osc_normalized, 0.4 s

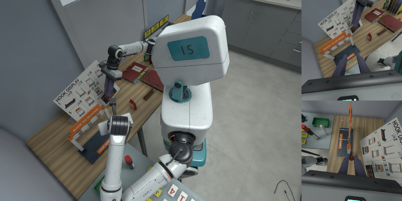R 493 -111 268, 27 41 -87, 83 -56 0, 20. L 374 119 342, 41 -45 -79, -82 -57 -10, 38. Base. Camera 106 470 1012, 13 -59 -79, -99 -15 -5

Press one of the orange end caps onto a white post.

[0.100, 0.325, 0.244, -0.007, -0.003, -0.213, 0.99, 0.000, 0.000, 0.000, 0.000, 0.000, 0.000, 0.40, 0.000, 0.000, 0.000]
